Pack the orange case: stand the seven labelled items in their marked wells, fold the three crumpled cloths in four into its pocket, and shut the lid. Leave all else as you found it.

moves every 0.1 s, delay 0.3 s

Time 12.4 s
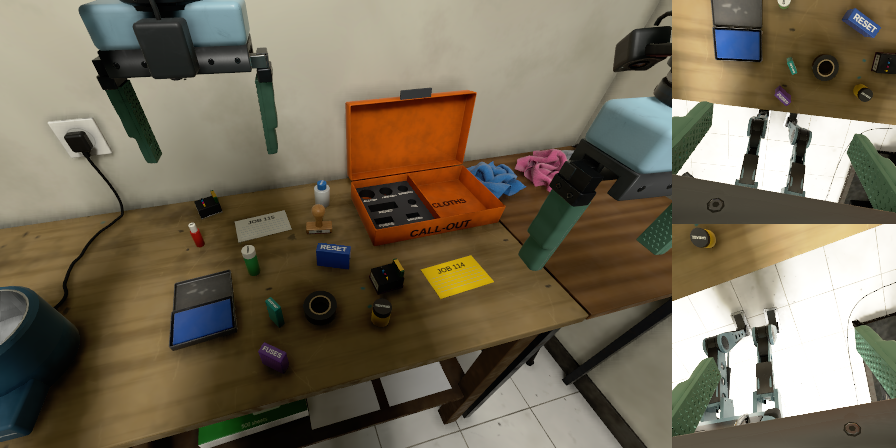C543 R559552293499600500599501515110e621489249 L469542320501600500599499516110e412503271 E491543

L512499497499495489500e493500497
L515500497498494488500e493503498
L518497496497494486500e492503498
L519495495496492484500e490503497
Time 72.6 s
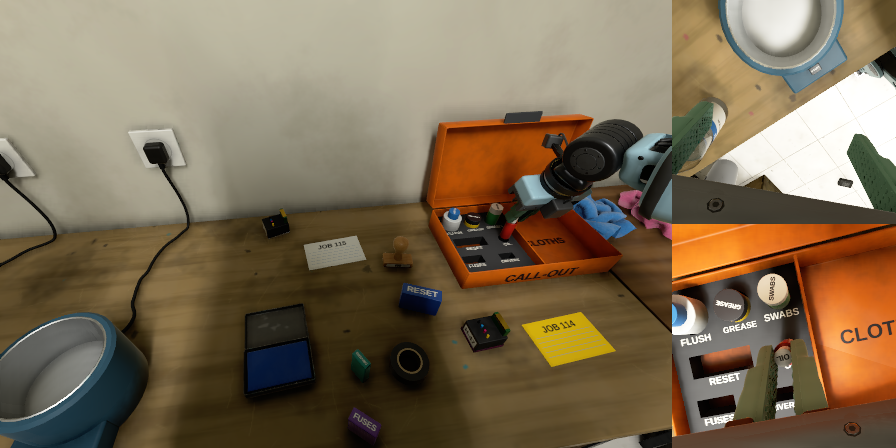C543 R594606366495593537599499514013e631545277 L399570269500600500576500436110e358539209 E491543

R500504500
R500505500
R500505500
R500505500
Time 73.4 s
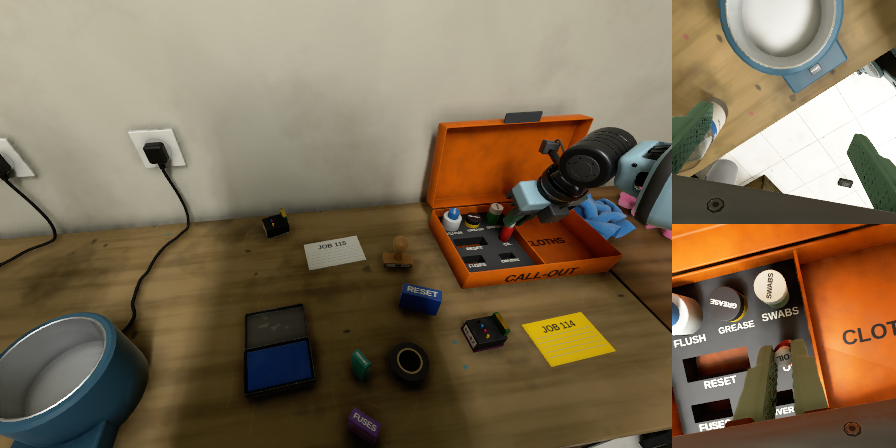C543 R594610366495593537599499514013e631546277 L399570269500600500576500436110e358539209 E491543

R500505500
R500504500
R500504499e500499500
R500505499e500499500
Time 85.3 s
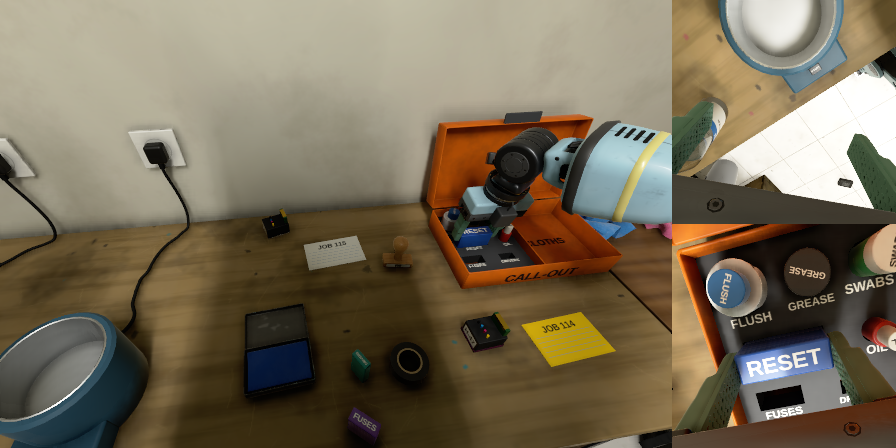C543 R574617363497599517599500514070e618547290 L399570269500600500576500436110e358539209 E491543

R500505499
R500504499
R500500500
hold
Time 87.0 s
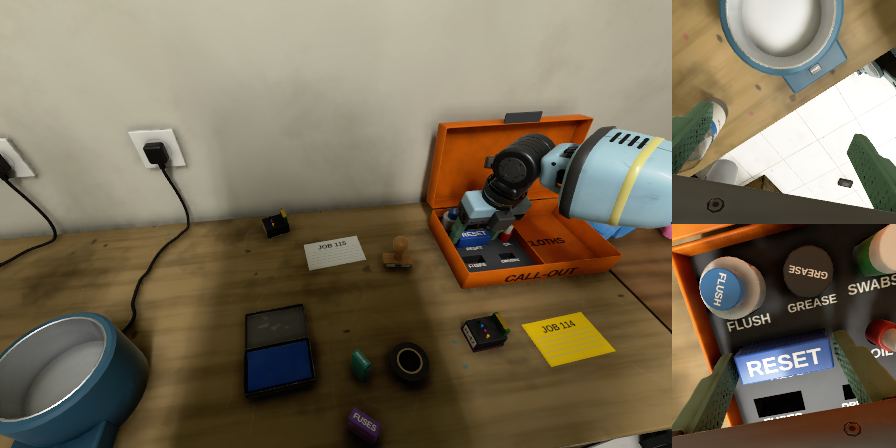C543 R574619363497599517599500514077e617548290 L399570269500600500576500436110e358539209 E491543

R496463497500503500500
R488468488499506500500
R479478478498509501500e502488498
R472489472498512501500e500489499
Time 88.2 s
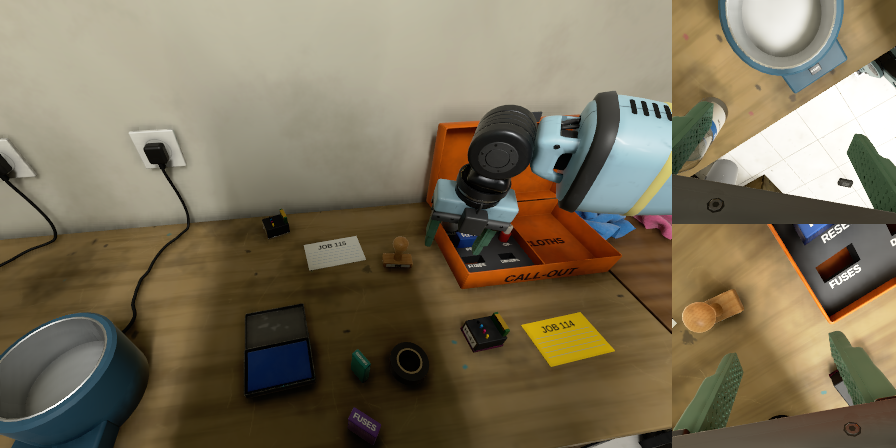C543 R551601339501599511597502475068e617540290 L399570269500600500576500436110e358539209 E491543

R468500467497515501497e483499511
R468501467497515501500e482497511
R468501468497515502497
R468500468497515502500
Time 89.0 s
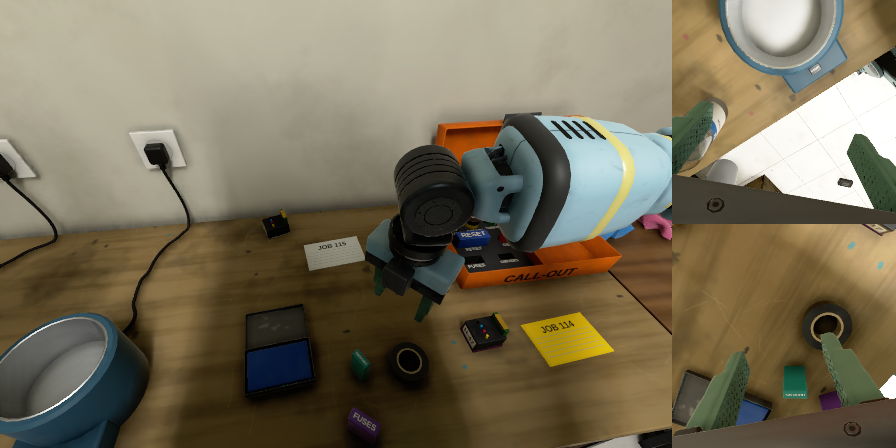C543 R524602310501600503576502436056e602538300 L399570269500600500576500436110e358539209 E491543

R485521484499506500500e482510506
R492521490e489511504
R495516495500501501500
R498511497
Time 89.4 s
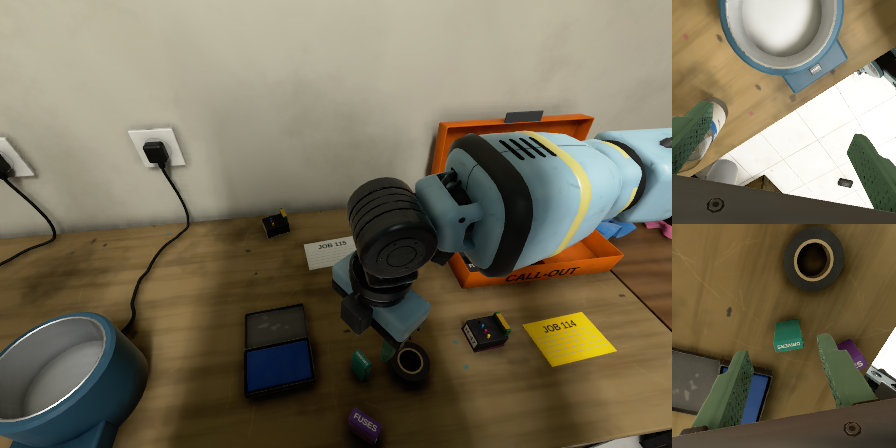C543 R513605298501600500565500424053e590538304 L400569269500600500576500436110e358538209 E491543

hold
hold
hold
R501504501
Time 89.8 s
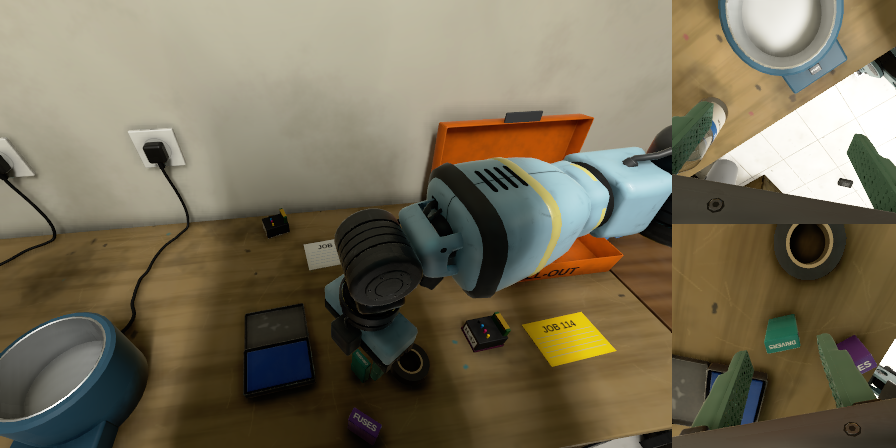C543 R511611296500600500564500423053e587543305 L399569269500600500576500436110e358539209 E491543

R501509501
R501515501
R500517501500501500500
R500514501
R500509500
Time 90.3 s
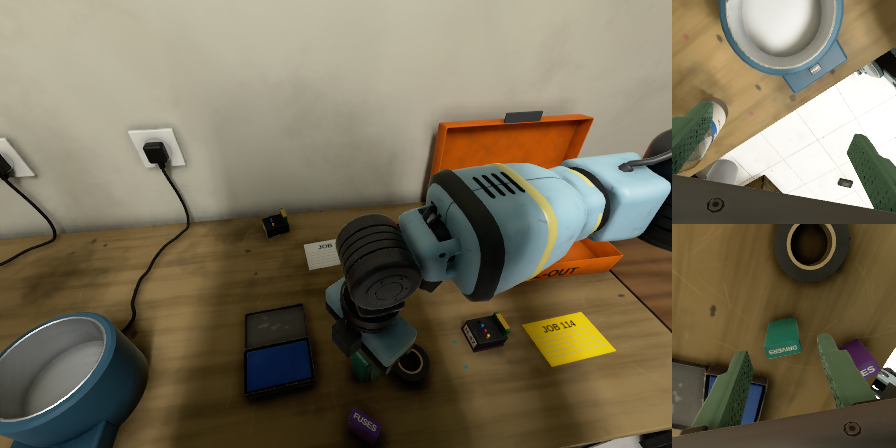C543 R511614296500600500564500423053e587544305 L399569269500600500576500436110e358539209 E491543

hold
hold
R500500500
hold
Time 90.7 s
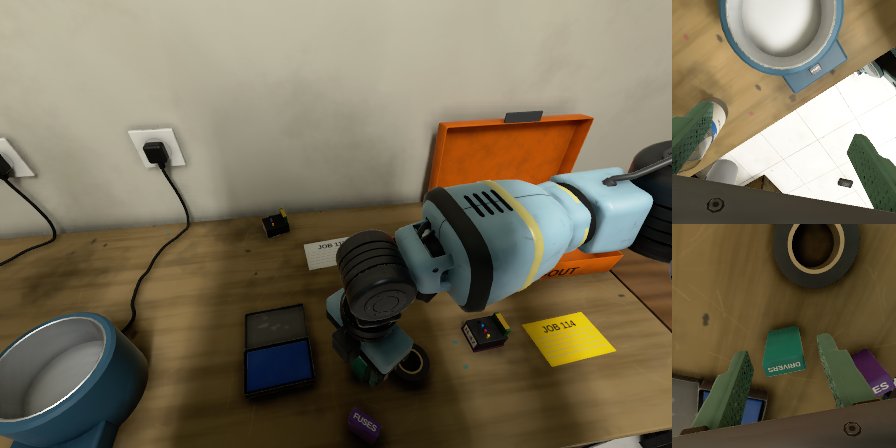C543 R511619296500600500563500422053e586548305 L399569269500600500576500436110e358539209 E491543

R500500500500500500497
hold
R500500500500500500497
hold
R500500500500500500497
hold
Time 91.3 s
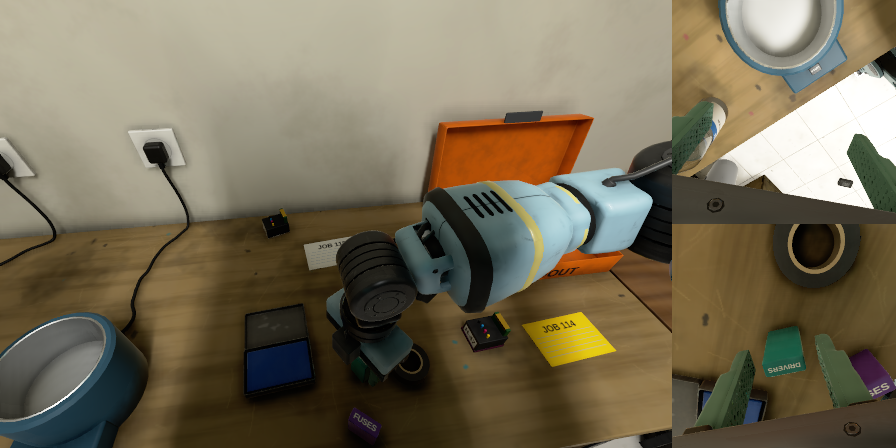C543 R511619296500600500563500422050e586548305 L399569269500600500576500436110e358539209 E491543

R500500500500500500497
hold
R500500500500500500497
hold
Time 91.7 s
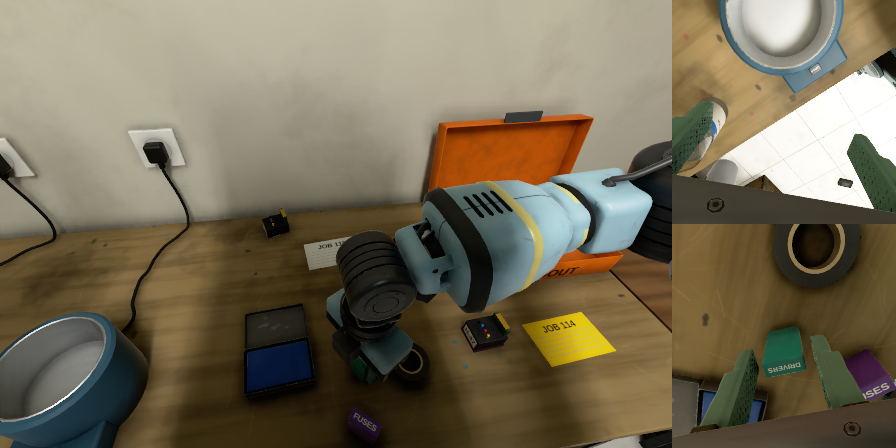C543 R511619296500600500563500422044e586548305 L399569269500600500576500436110e358539209 E491543

R500500500500500500497
hold
R500500500500500500497
hold
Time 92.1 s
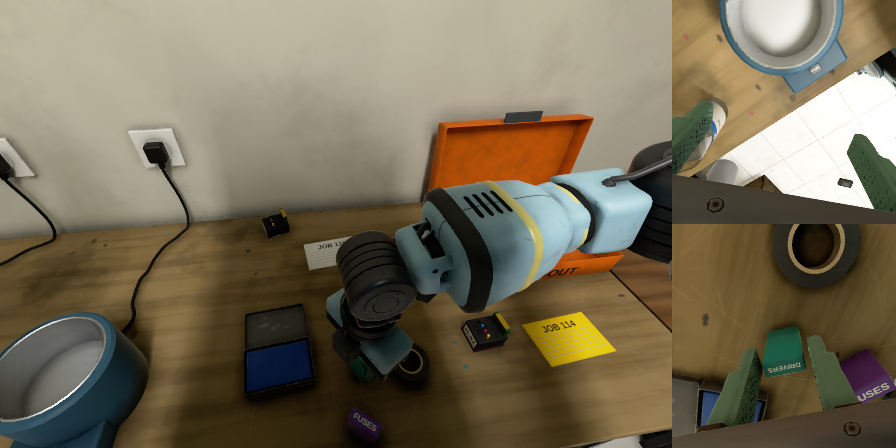C543 R511619296500600500563500422038e586548305 L399569269500600500576500436110e358539209 E491543

R500500500500500500497
hold
R500500500500500500497
hold
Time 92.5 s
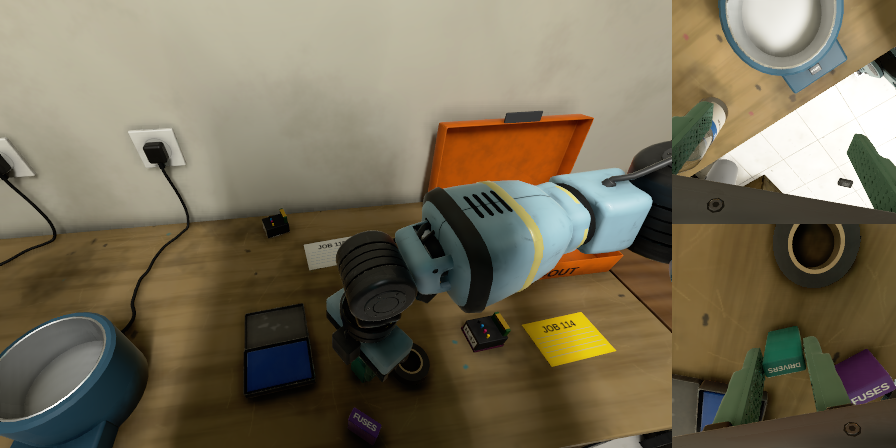C543 R511619296500600500563500422032e586548305 L399569269500600500576500436110e358539209 E491543

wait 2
R501490500
R501479501
R501469503e503480498
R503465503e505477497
R508464507500497500500
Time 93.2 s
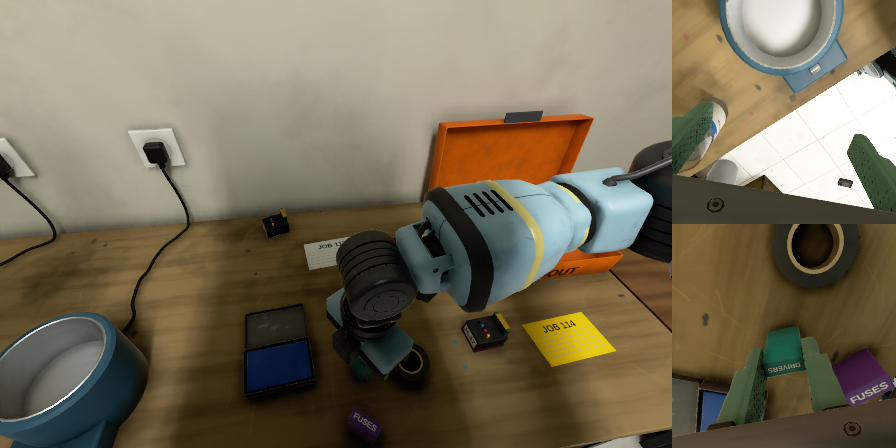C543 R511617296500600500563500422029e587547305 L399569269500600500576500436110e358539209 E491543

R515469511500493500500
R524479518500491500500
R531492522500490500500
R534499524500489500500
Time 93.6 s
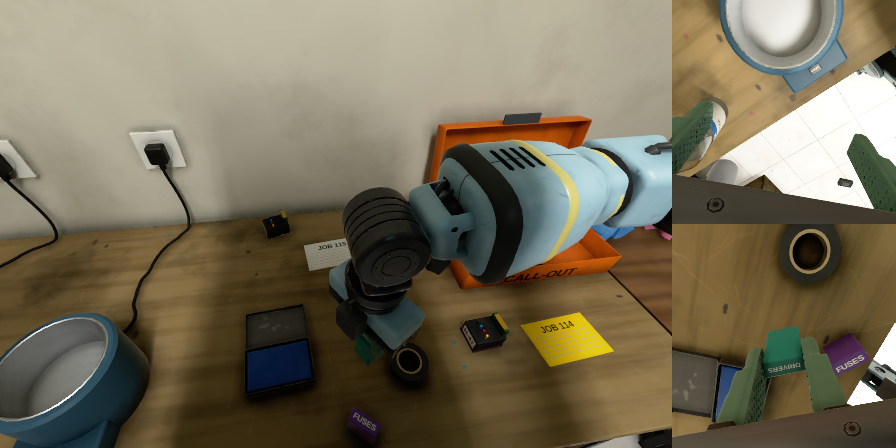C543 R513604298500600500564500424029e590539304 L399570270500600500576500436110e358539209 E491543

R535500524500487500500
R535500524500487499500
R534500523500487499500e526499485
R534500523500487500500
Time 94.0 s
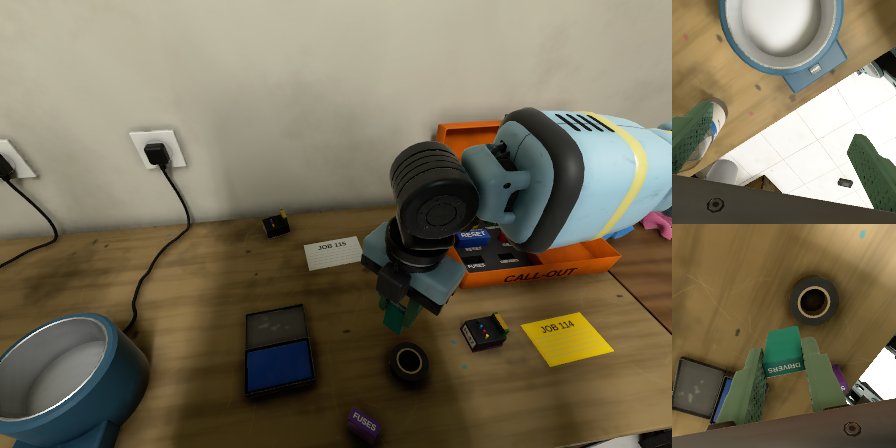C543 R525599307500600500575500434029e602538299 L399570269500600500576500436110e358539209 E491543

R534499524501487500500
R535499524501487500500
R535500524500487500500
R534500524500487499500
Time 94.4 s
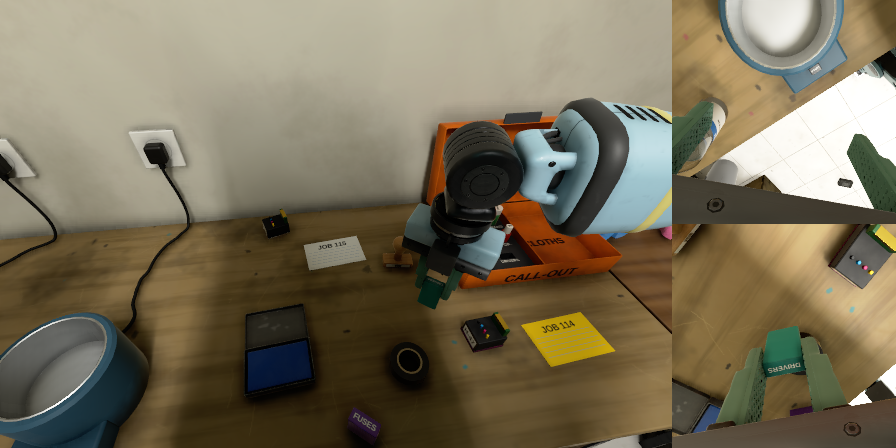C543 R540598317500600499587500450029e614538292 L399570269500600500576500436110e358539209 E491543

R534500524501487499500
R534500524501488500500e511500490
R535500523500488500500e508498492
R535499524500487499500
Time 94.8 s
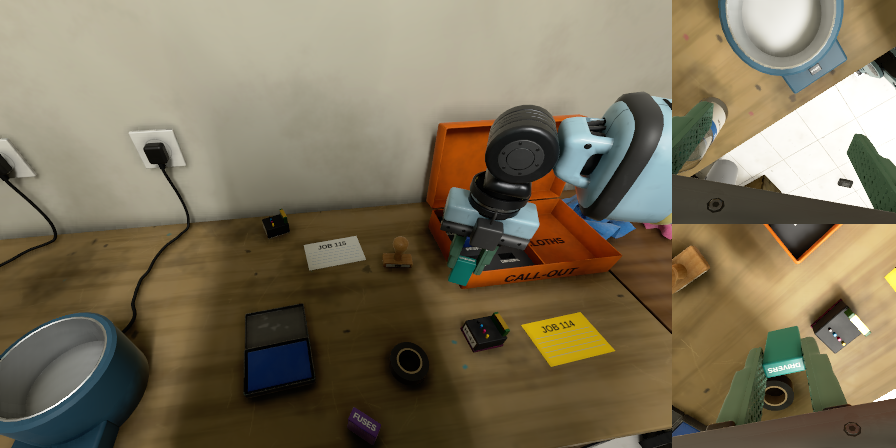C543 R555598328500600500595500468029e621540287 L399570269500600500576500436110e358539209 E491543

R534500524500487499500
R534501524500487500500
R534500524501487500500
R534503523501488499500
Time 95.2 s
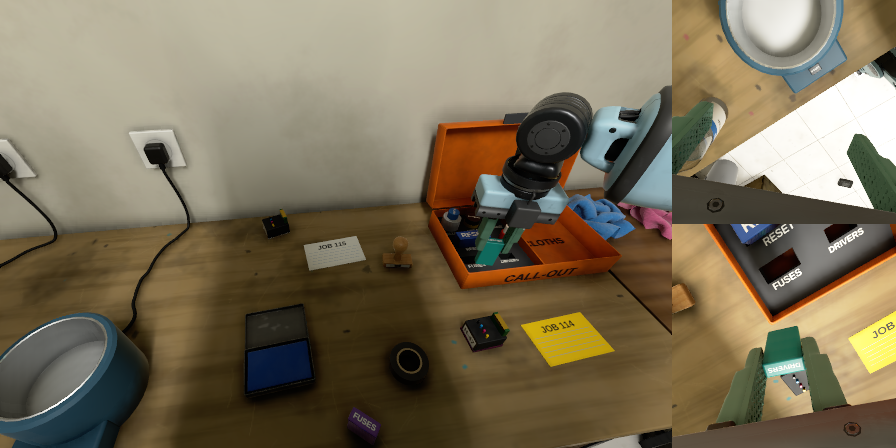C543 R570598338500600500599500486029e625541283 L399570269500600500576500436110e358539209 E491543

R531508521500490499500
R520517516500493500500
R509524509500495500500
R503523504e498505502
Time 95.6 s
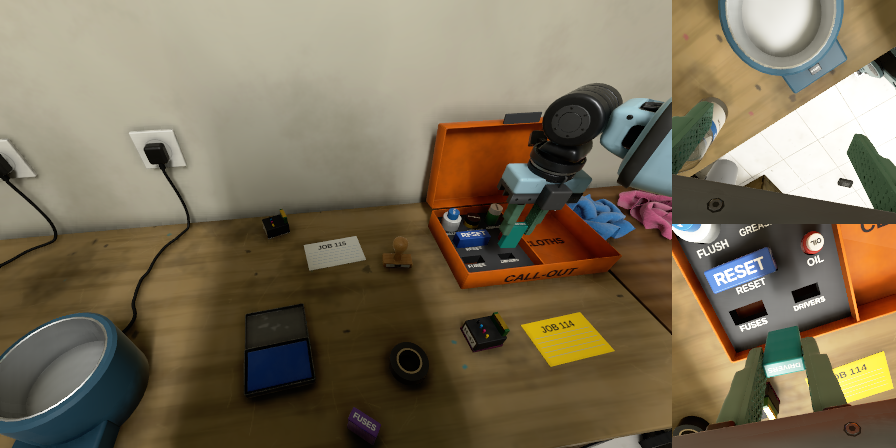C543 R585598349500600500600500505029e626542282 L399570269500600500576500436110e358539209 E491543

R501517502
hold
R499502501501500500500
hold
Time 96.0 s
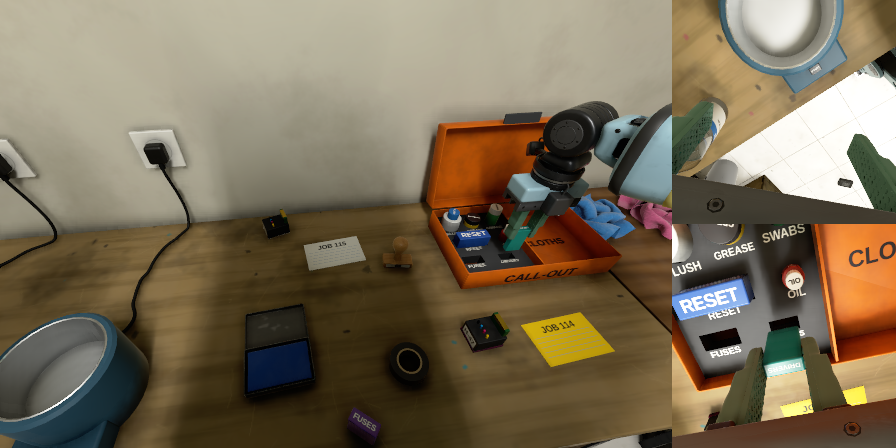C543 R590607353500600499599500513029e625545284 L399570269500600500576500436110e358539209 E491543

hold
R501500499
R501501499
R501502498
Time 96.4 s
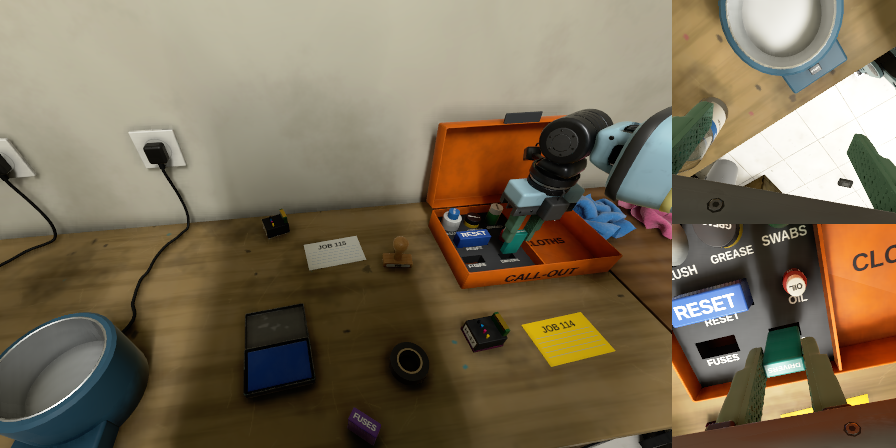C543 R590609354500600500599500513029e624545284 L399570269500600500576500436110e358539209 E491543

R500503498
R500503499
R500502500
R500502500
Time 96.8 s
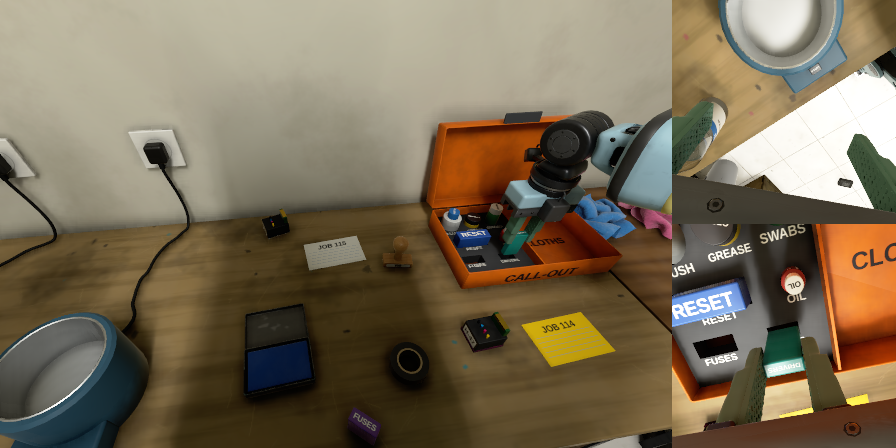C543 R591609353500600500599500513029e625545284 L399570269500600500576500436110e358539209 E491543

R500504500
R500505500
R500504500
R500504500
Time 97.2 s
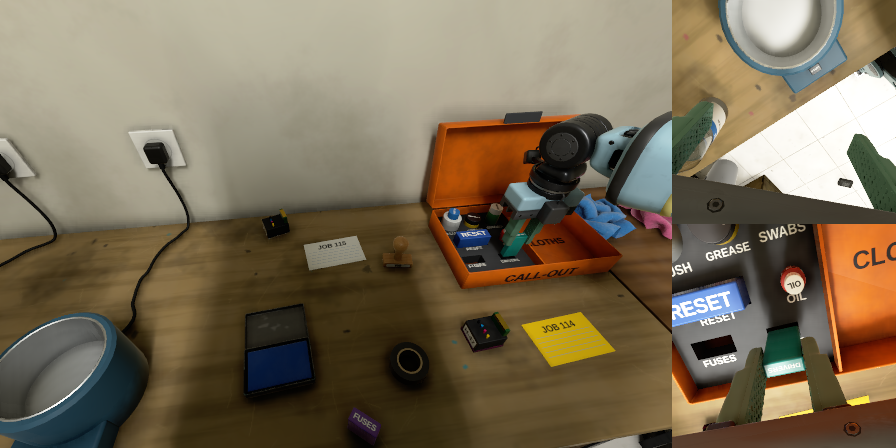C543 R591611353500600500599500513029e625546283 L399570269500600500576500436110e358539209 E491543

R500504500
R500505500
R500505500
R500504499
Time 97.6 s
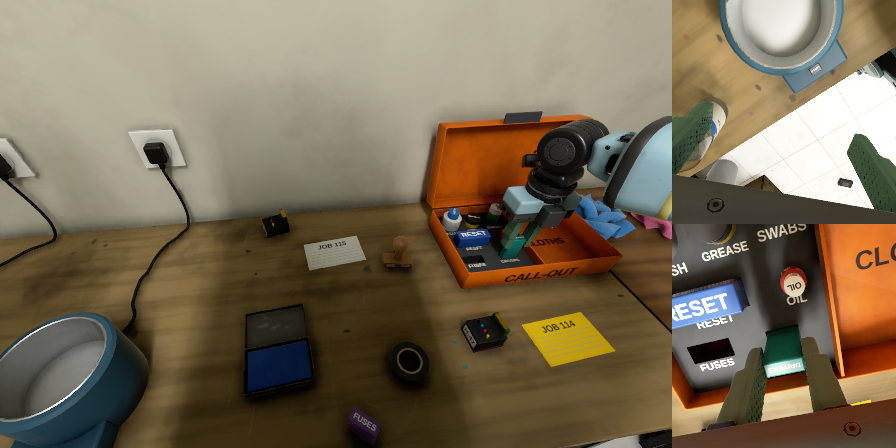C543 R591613353500600500599500513029e625547284 L399570269500600500576500436110e358539209 E491543

R500504499
R500505500
R500505500
R500504500
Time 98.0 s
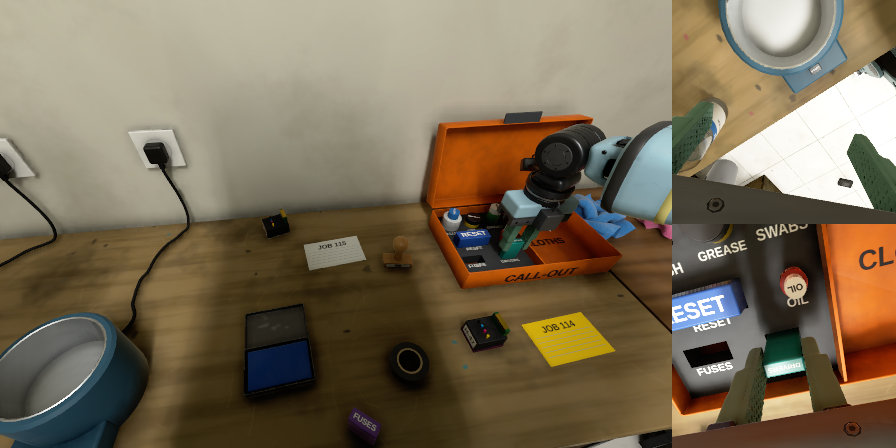C543 R591614353500600500599500513029e625547284 L399570269500600500576500436110e358539209 E491543

R500504500
R500505500
R500505500
R500504500
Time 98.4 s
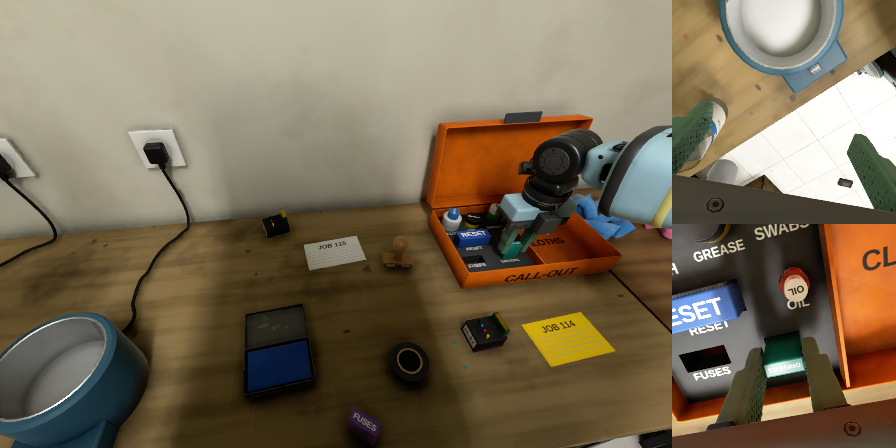C543 R591617353500600500599500513029e625548284 L399570269500600500576500436110e358539209 E491543

hold
R500500500
hold
hold
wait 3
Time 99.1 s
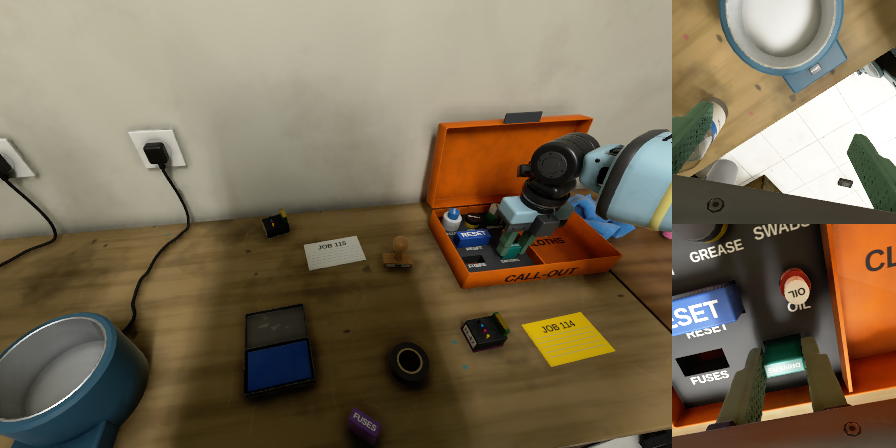C543 R591618353500600500599500513029e624549284 L399570269500600500576500436110e358539209 E491543

R500500500500500500511
hold
hold
hold
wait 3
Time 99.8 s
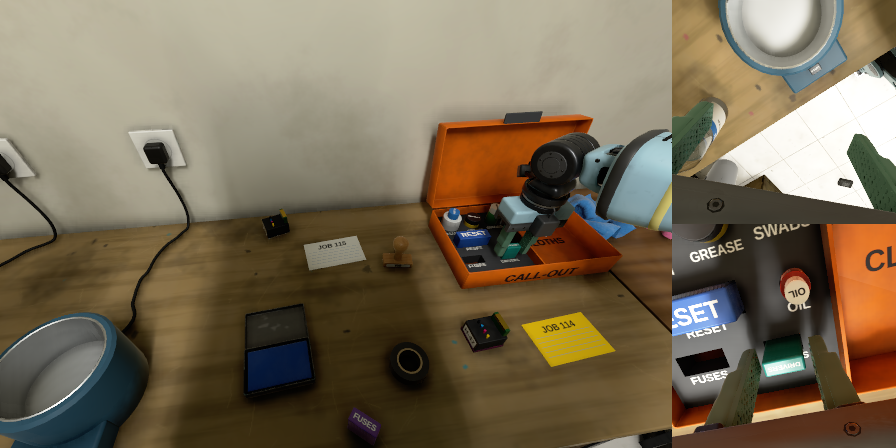C543 R591618353500600500599500513040e624549284 L399570269500600500576500436110e358539209 E491543

hold
R500490500
R500479500
R498468498500501500500
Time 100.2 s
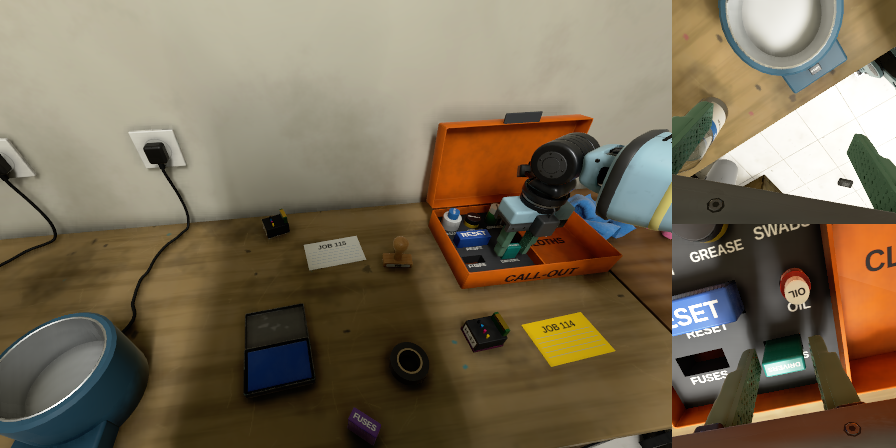C543 R591618353500600500599500513040e624549284 L399570269500600500576500436110e358539209 E491543

R494465494500502500500
R484473486500504500500
R474486476499506500500
R470495472499507500500e503495497
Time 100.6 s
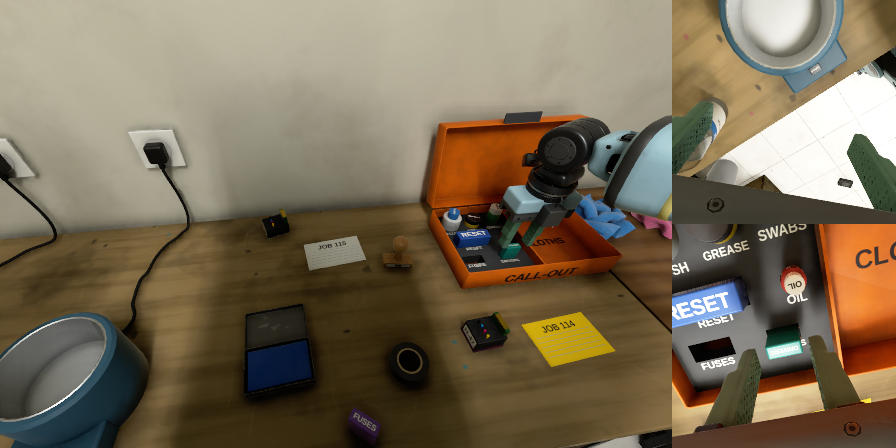C543 R590610353500600500599500512040e625546283 L399570269500600500576500436110e358539209 E491543

R469499471500507500500e502496498
R468500470500508500500e502499498
R468500469499508501523e500500500
R468501470499508501500e499499501
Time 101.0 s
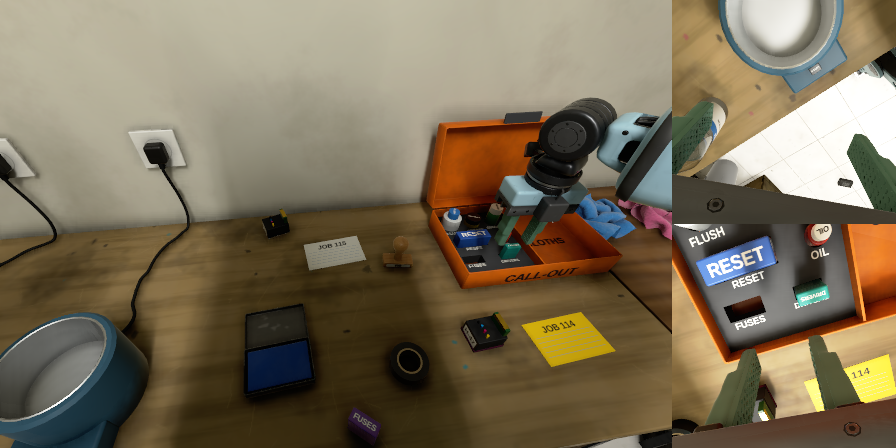C543 R581602344500600500600500504040e627543281 L399570269500600500576500436110e358539209 E491543

R468501470500508501500e497498503
R468501470500507500500
R468501470499507500500
R468500471499508500500
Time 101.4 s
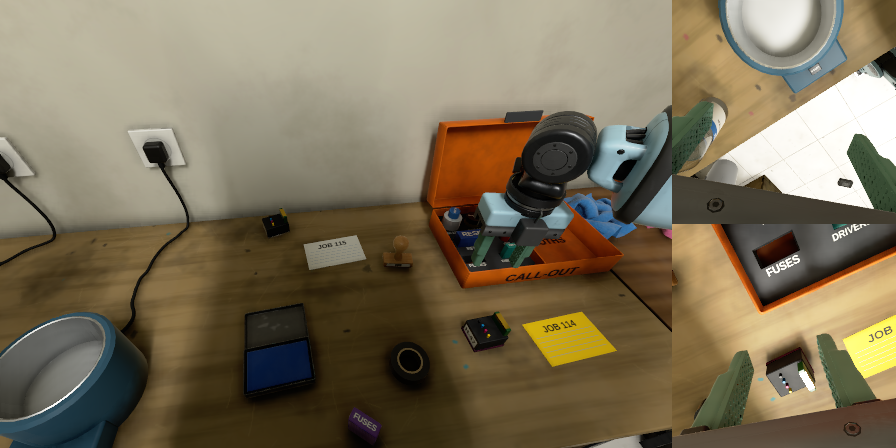C543 R567602330500600500600500493060e627543281 L399569269500600500576500436110e358539209 E491543

R468501470499508500500
R468501470499508501500
R469501470500508501500e482496514
R469501470500508500500
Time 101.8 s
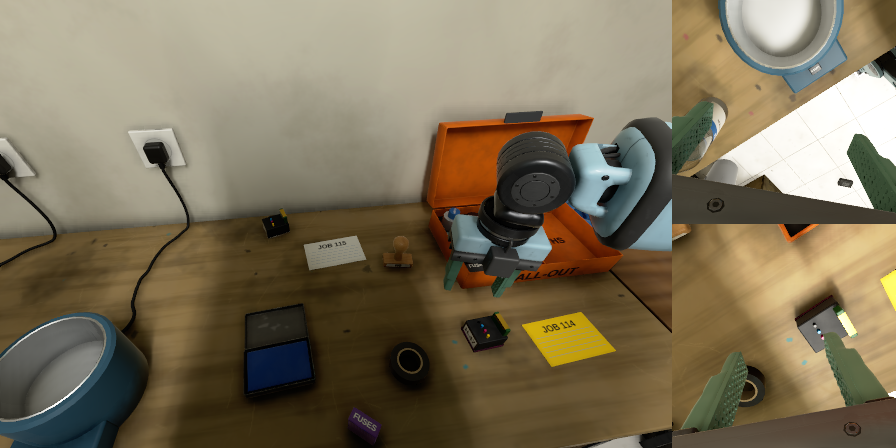C543 R554602317501600500598499481063e624542284 L399569269500600500576500436110e358539209 E491543

R468500470499508500500
R468501470499508500500
R468500471500508500500
R469500470500508501500
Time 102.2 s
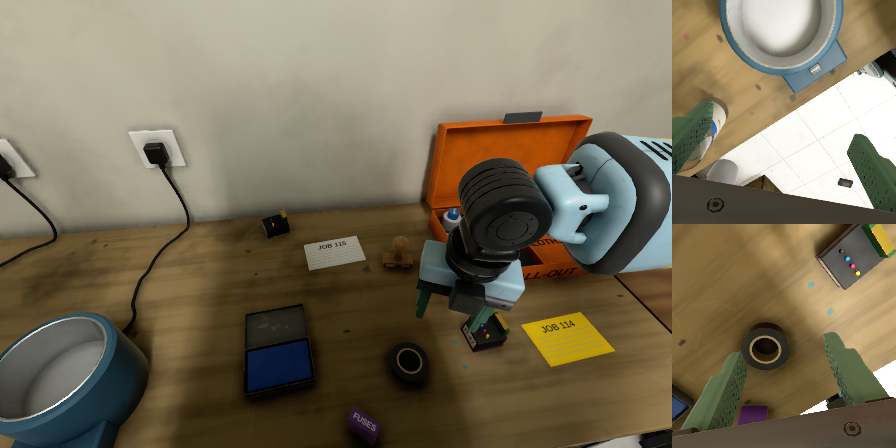C543 R540603304501600500595500470063e616542291 L399570269500600500576500436110e358539209 E491543

R469501470499508501500e464498516
R469504470499507500500e462499517
R471507472500506500500e459503514
R477515477500504500500e468510511
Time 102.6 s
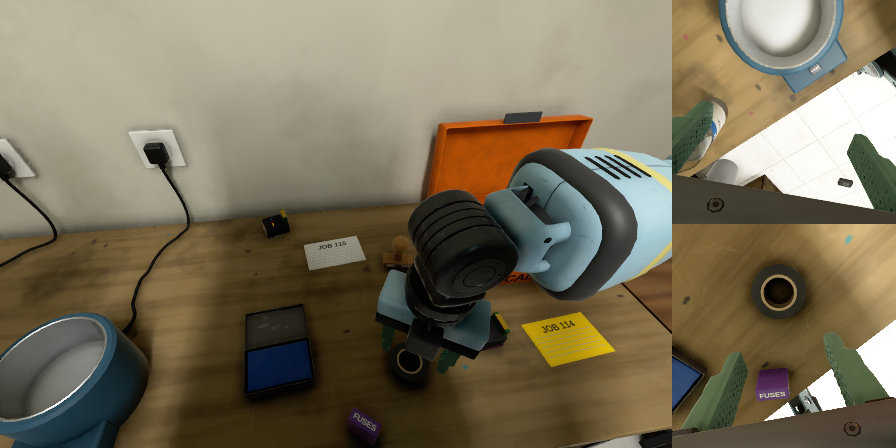C543 R526603291500600500591500459063e603542299 L399570269500600500576500436110e358539209 E491543

R484520484500503500500e476513507
R491522489e483515504
R494515494e490510502
R497508497e497505501
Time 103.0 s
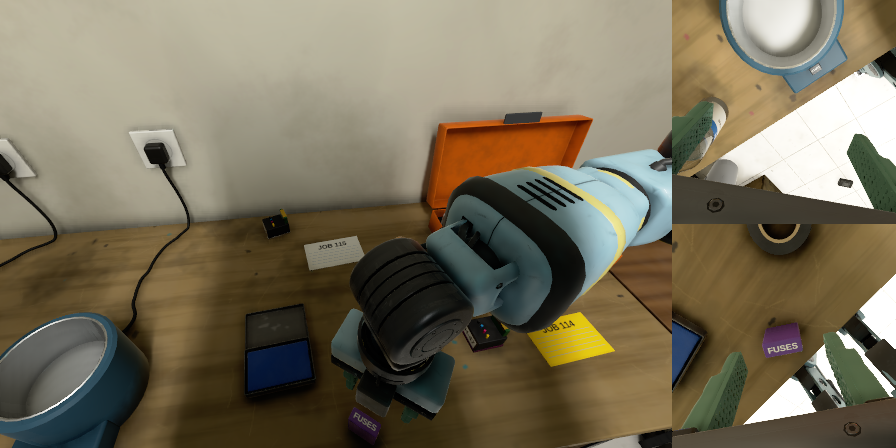C543 R514607280500600500587500451063e587543305 L399570269500600500576500436110e358539209 E491543

hold
hold
hold
R500504501
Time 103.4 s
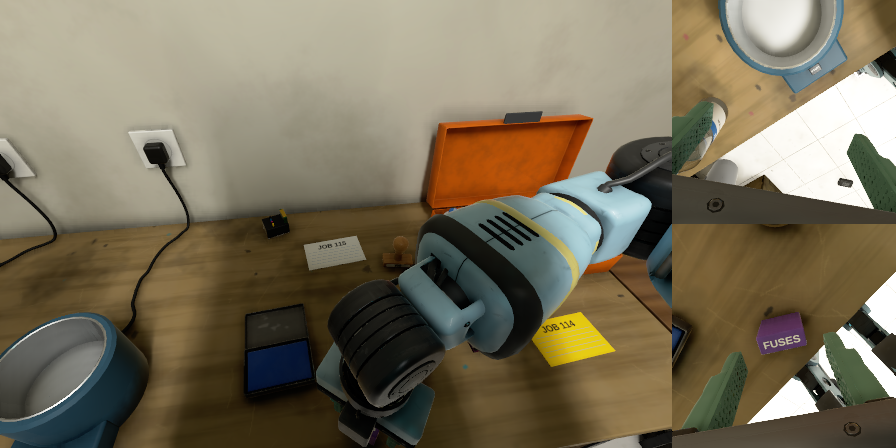C543 R511614276501600500586499449063e581548307 L399570269500600500576500436110e358539209 E491543

R500509501500499501500
R501514501
R501516502
R500513501
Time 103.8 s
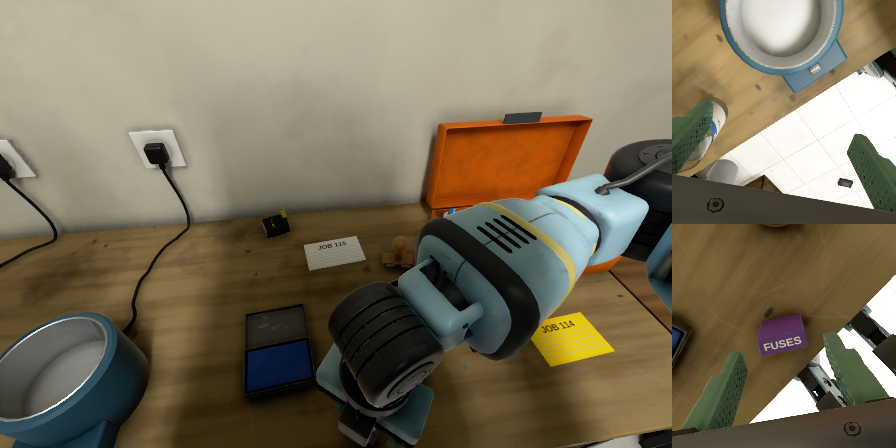C543 R511615276500600500586500450063e582548307 L399570269500600500576500436110e358539209 E491543

R500508500
R500504500
hold
hold
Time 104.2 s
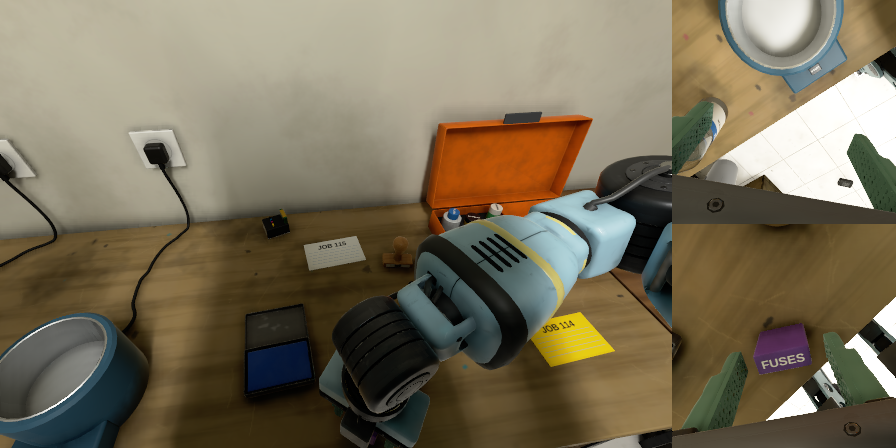C543 R511621277500600500587500450063e582552306 L399570269500600500576500436110e358539209 E491543

hold
R500500500500500500497
hold
R500500500500500500497
hold
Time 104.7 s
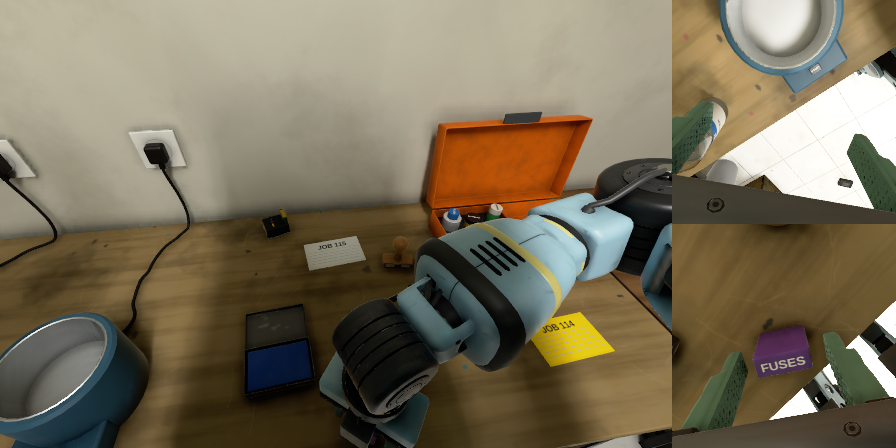C543 R511622277500600500587500450063e582553306 L399570269500600500576500436110e358539209 E491543

R500500500500500500497
hold
R500500500500500500497
hold
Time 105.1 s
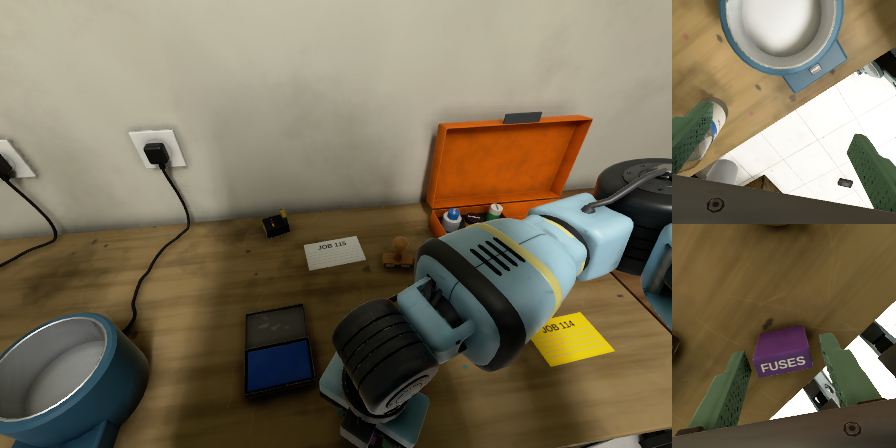C543 R511622277500600500587500450057e582553306 L399570269500600500576500436110e358539209 E491543

R500500500500500500497
hold
R499500500500500500497
hold
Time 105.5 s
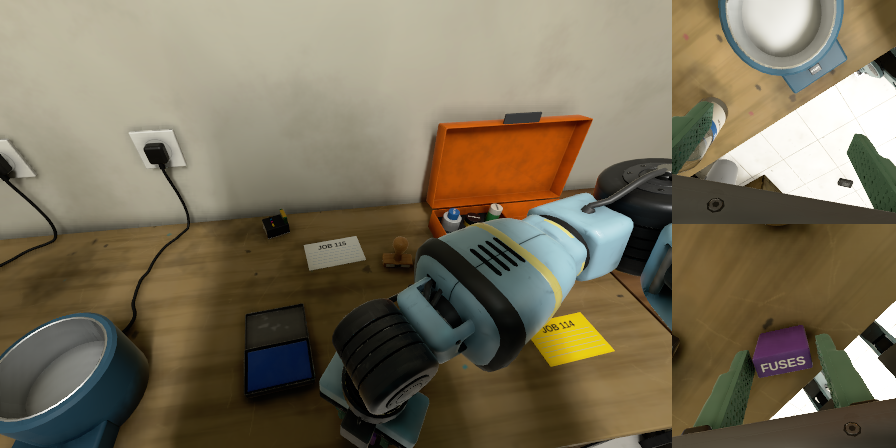C543 R511622277500600500587500450051e582553306 L399570269500600500576500436110e358539209 E491543

R500500500500500500497
hold
R500500500500500500497
R500500500
